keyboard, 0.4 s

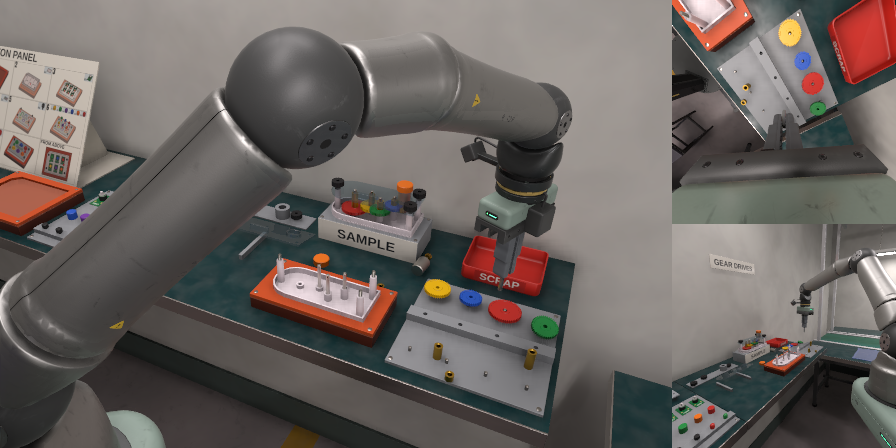R 240 450 601, 1 100 1, 77 -1 64, 5. Base. Camera 601, 0 54 84, 100 0 0

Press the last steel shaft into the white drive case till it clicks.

> a108 w41 x5
